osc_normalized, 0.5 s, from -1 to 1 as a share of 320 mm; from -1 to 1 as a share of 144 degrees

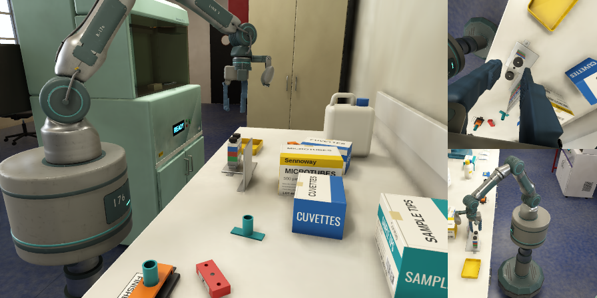R 489 308 208, -1 -9 -100, 98 18 -3, 38. Camera 626 -776 399, -17 94 -30, 98 18 -1

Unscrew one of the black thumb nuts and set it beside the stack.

[0.007, -0.011, -0.087, -0.012, -0.007, -0.073, 0.15]
